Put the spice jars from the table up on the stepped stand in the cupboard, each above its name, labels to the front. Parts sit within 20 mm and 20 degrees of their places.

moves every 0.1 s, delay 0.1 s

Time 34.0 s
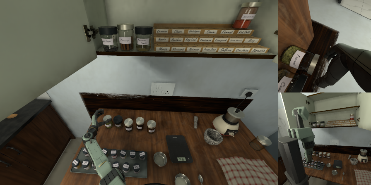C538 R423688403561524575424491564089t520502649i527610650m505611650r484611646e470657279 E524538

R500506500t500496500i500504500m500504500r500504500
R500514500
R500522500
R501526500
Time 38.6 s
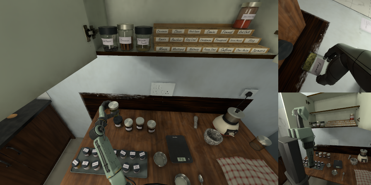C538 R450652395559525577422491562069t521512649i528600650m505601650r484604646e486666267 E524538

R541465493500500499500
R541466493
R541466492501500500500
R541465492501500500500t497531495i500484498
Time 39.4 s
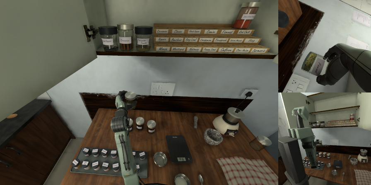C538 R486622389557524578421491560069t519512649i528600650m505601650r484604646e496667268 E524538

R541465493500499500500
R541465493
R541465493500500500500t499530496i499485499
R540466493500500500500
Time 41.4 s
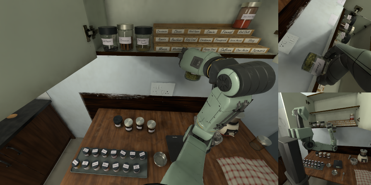C538 R565542362558524577422491562069t519511649i528599650m505601650r484604646e565613311 E524538

R527458501500503500500
R525461503500503500500t499530496i499485499m501490499
R521468505501503500500
R515475505501502499500
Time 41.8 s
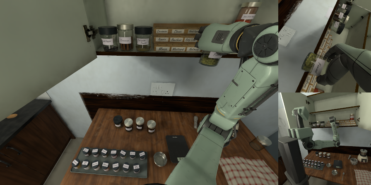C538 R577525363561525575424492565070t519511649i528600650m506601650r484604646e576594310 E524538

R508486504
R503494501t500531495
hold
hold
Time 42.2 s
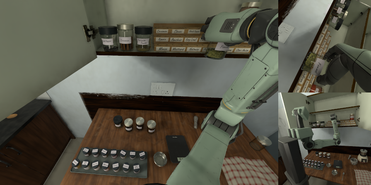C538 R581520364562525574425492566070t520512649i528600650m506601650r484604646e578588310 E524538

R506491504500501500500
R513482509500502500500
R519476516501502500500
R523474522501502500500
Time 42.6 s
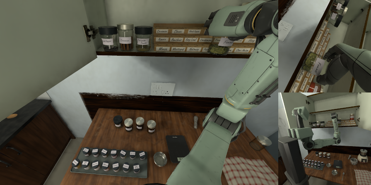C538 R585515367564525573426492567069t520512649i528600650m506601650r484604646e578584311 E524538

R526475529501503499500
R527478533502503498500
R527481537502502498500
R527483539503502498500t498530496
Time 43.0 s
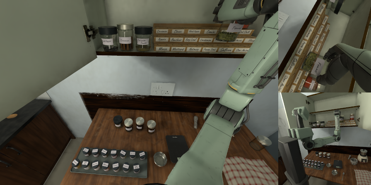C538 R597504380567523571429491570069t520512649i528600650m506601650r484604646e577575313 E524538

R526485540503502498500
R525488540503502497500
R522490538503502497500
R519492536503502498500
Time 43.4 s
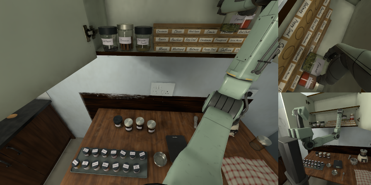C538 R609499398569520569431491572070t520512649i528600650m506601650r484604646e574567316 E524538

R515493534
R513493531502501499500
R513494530
R512495531501501500500
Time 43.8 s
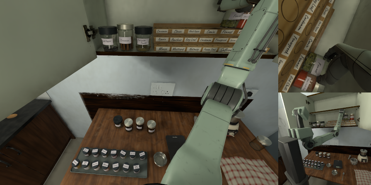C538 R616496413571518568432490573070t520512649i528600650m506601650r484604646e571560319 E524538

R511497529500501501500
R509498525499501501500
R508500522498501502500
R507503519497500502500
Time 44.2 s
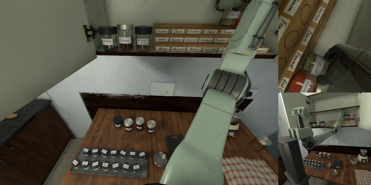C538 R622496425572520567434490574070t520512649i528600650m506601650r484604646e567548319 E524538

R504506512498500501500
R501509506499500501500
R500507503
hold
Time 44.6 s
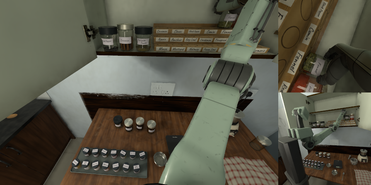C538 R623499430571524566434491575070t520512649i528600650m506601650r484604646e565539319 E524538

Rt500531495m500489498
hold
R500500499
R500500499
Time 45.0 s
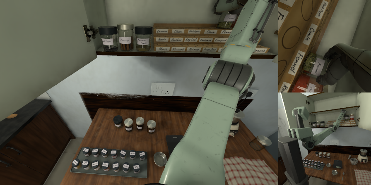C538 R623499430571524566434491575069t519512649i527600650m505601650r484604646e565540319 E524538

Rt500521498i500489499m501493499r500497500
Rt500505500i500497500m500498500r500499500
Rt500499500i500501500m500501500r500501500
hold
Rt499500500i500501500m500501500r500501500
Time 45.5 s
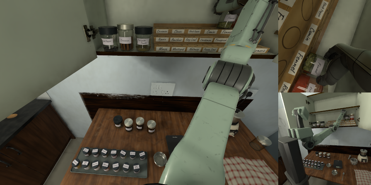C538 R623499430571524566434491575073t520509649i528601650m505602650r484605646e565540319 E524538

Rt500499500i500501500m500501500r500501500
Rt500497500i500504500m500504500r500504500
Rt500493500i500508500m500508500r500508500
Rt500493500i500508500m500508500r500509500
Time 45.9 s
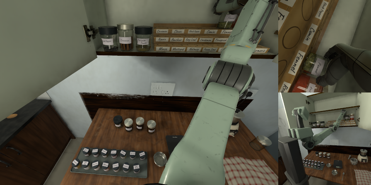C538 R623500430571524566434491575078t519507649i528604650m505605650r484608646e565540319 E524538

Rm500504500r500505500
Rr500501500
Rr500498500
Rr500497500
Rr500497500
Rt500501500
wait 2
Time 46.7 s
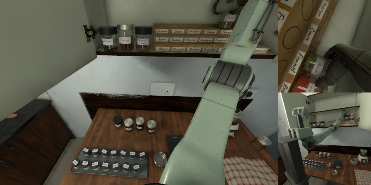C538 R623500430571524566434491575090t519501649i528611650m505611650r484612646e565540319 E524538

R494500496
R488501491
R483502487
R480503485
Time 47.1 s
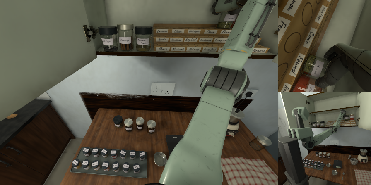C538 R620500428571524566434491575090t519502649i528611650m505611650r484611646e565545320 E524538

R479506480500499500500
R478508476
R478510473500499500500
R478512469500499500500
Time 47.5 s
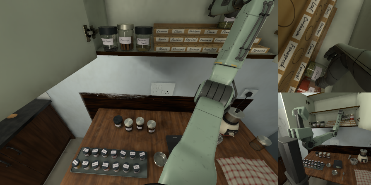C538 R611503418571523567433491574090t519502649i528611650m505611650r484611646e566559323 E524538

R479514466500499501500
R478516462500498501500
R478519457500498501500
R478521454500498502500
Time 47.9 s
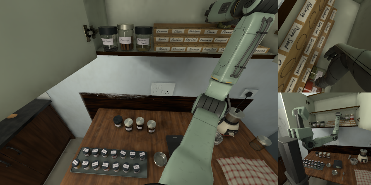C538 R601509402569522569431490572090t519502649i528611650m505611650r484611646e568574322 E524538

R477521455500498502500
R477522456500498502500
R477524456499497502500
R477526458499497501500
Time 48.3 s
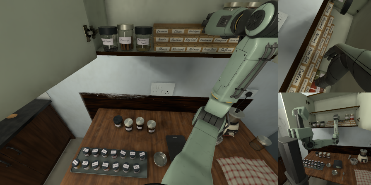C538 R591519383566523571429488570090t519502649i528611650m505611650r484611646e571589317 E524538

R477528461499498501500
R476532466499498501500
R475536472499498501500
R476541480498499501500
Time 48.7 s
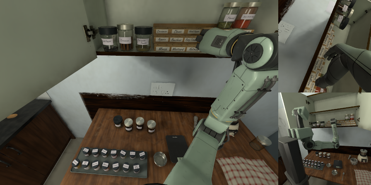C538 R580532367564523574427487567090t519502649i528611650m505611650r484611646e573601311 E524538

R476543488498499500500
R475545497498499500500
R474547504497500500500
R473546511497500500500
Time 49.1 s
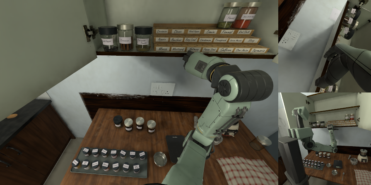C538 R570551362563524574426489567090t519502649i528611650m505611650r484611646e565618307 E524538

R473545516497501500500
R473544519497501500500
R473542520497501500500
R472541519498501499500
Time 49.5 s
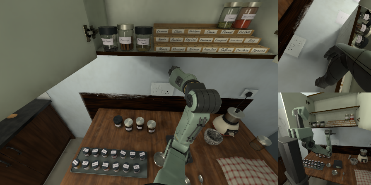C538 R558571369564527572427492568090t519502649i528611650m505611650r484611646e546637306 E524538

R470541518499501499500
R467541516499501499500
R466541514499501499500
R465540512500501499500
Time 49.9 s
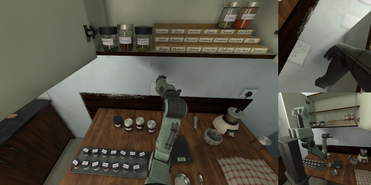C538 R545589377566528570429494570090t519502649i528611650m505611650r484611646e526652298 E524538

R465539510500501499500
R464539509500501499500
R463540509500501499500
R463540509500501500500
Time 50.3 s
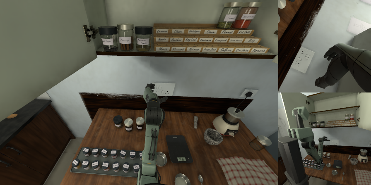C538 R529607382568527568430496571090t519502649i528611650m505611650r484611646e510662283 E524538

R463539509500501499500
R463538510500501499500
R462538510
R462538509500500499500
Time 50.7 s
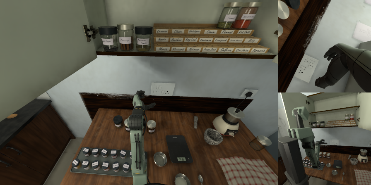C538 R513624386570527566432496573090t519502649i528611650m505611650r484611646e502667269 E524538

R463539509
R463539510500500499500
R462538510
R462538510500500500500
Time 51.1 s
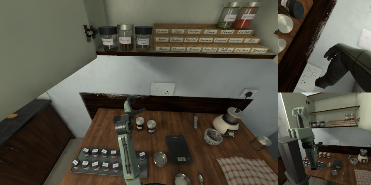C538 R496641390571525566433497574090t519502649i528611650m505611650r484611646e499669262 E524538

R463539510500501500500
R463538510
R462538511499500499500
R462538511
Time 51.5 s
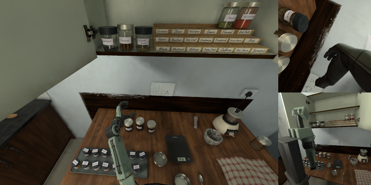C538 R479658394572525564434498575090t519502649i528611650m505611650r484611646e495669262 E524538

R462538511
R463538511500500500500
R464538510
R465537510499500500500
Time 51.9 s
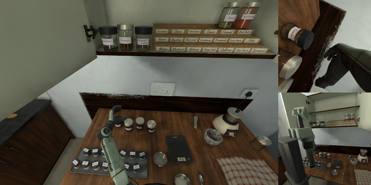C538 R463675399574524563435499576090t519502649i528611650m505611650r484611646e489666268 E524538

R468535510
R473530508
R479524506
R488514504
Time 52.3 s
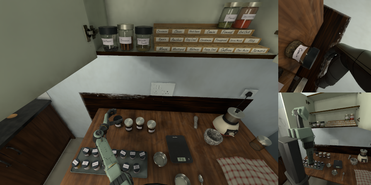C538 R450689403574524563435499576090t519502649i528611650m505611650r484611646e480662275 E524538

hold
R500500500500500500500
hold
hold
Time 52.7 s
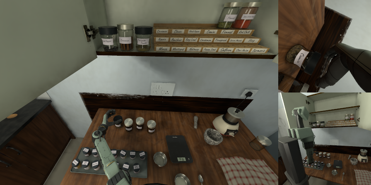C538 R448691404574524563435499576090t519502649i528611650m505611650r484611646e477660278 E524538

Rt500499500m500501500r500501500
Rt500495500i500504500m500504500r500504500
Rt500494500i500506500m500506500r500506500
hold
hold
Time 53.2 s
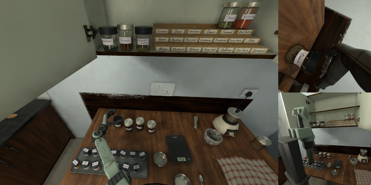C538 R448691404574524563435499576100t519497649i528616650m505616650r484616646e477660278 E524538

hold
hold
R500506500
R500514500
R500522500500501500500
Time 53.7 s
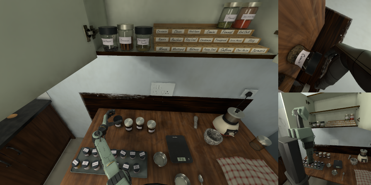C538 R448693404574524563435499576102t519496649i528617650m505617650r484617646e477660278 E524538

R500527500
R500529500
R500528500
R500523500
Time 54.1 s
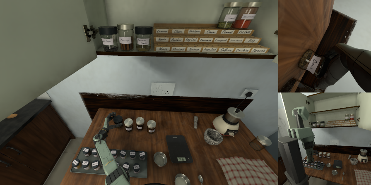C538 R448705404575524562436499577102t519496649i528617650m505617650r484617646e475658281 E524538

R500516500
R500509500
R500503500
hold
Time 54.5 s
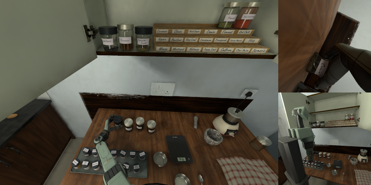C538 R448711404575524562436499577102t519496649i528617650m505617650r484617646e473656284 E524538

hold
Rt500502500i499499500
Rt500505500i499496500m500496500r500497500
Rt500508500i500492500m500493500r500493500
Rt500510500i500490500m500490500r500490500
Rt500511500i500489500m500489500r500489500
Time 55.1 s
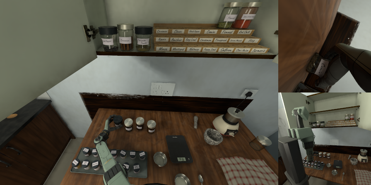C538 R448711404574524562436499577090t520502649i527611650m505612650r484612646e473656284 E524538

Rt500511500i500489500m500489500r500489500
Rt500509500i500490500m500489500r500489500
Rt500511500i500497500m500499499r500499500
Rt501529498i500491500m501496499r500497499
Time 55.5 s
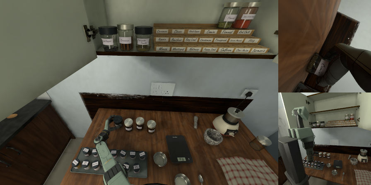C538 R448711404574524562436500577073t520507649i527598650m505602651r484603646e473656284 E524538

Rt502545492i500483498m501491498r500495499
Rt502542492i500481498m501488498r500494500
Rt502543491i499477497m500484498r501493500
hold
hold
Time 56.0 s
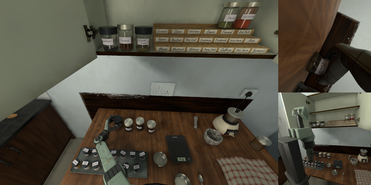C538 R448711404574524562436500577071t520512649i527600650m505604650r484606645e473656284 E524538

hold
R500492500
R500482500t502541492
R500470500
R501462499t500540492i500478497m501485498
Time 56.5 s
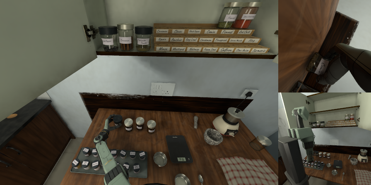C538 R448708404574524562436500577071t521512649i527600650m505604650r484605645e474657282 E524538

R504455499
R507453498t499539492i500479497m501486498
R511455496t499538492
R515460495
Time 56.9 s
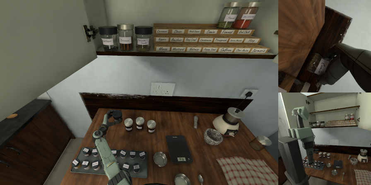C538 R449689403574525563436500576071t521512649i527599650m505604650r484605645e479661277 E524538

R521462493500500500500t499538493i499480498
R527461491500499500500
R532460489t498536494i499482498m500487498r501494500
R534460488501500499500t498535494
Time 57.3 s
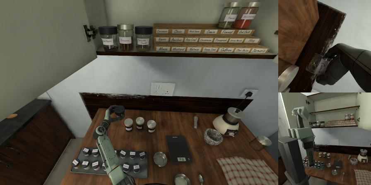C538 R458672400573525563435500576071t521511649i527599650m505604650r484605645e485664271 E524538

R535461488501500499500
R537462488
R538462488500500499500
R537462487500499499500
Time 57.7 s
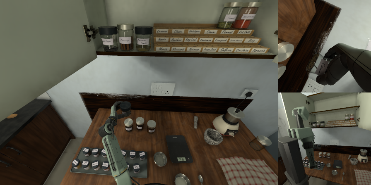C538 R473655395573525564434500575071t520511649i527599650m505604650r484605646e492667266 E524538

R538463487
R538463488501500500500
R538464489
R538464490500500500500
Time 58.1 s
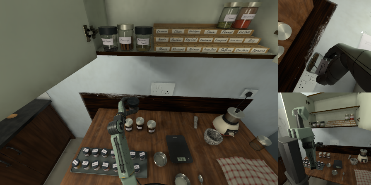C538 R490638389571524566432500573071t520511649i527599650m505604650r484605646e496668264 E524538

R538463490
R539463490500499500500
R539463491
R538462492
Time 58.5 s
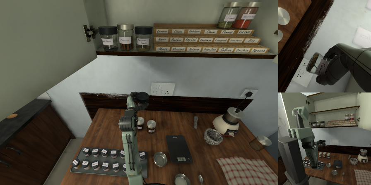C538 R507622385570524567431500572071t520511649i527599650m505604650r484605646e500667269 E524538

R538462492500500500500
R538463493
R539462493500500500500
R539462493500499500500
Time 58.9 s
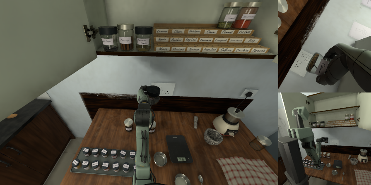C538 R524606381569524568430500571071t520511649i527599650m505604650r484605646e506663281 E524538

R539462492
R538462491499500500500
R536462489499500500500
R535461487500499500500
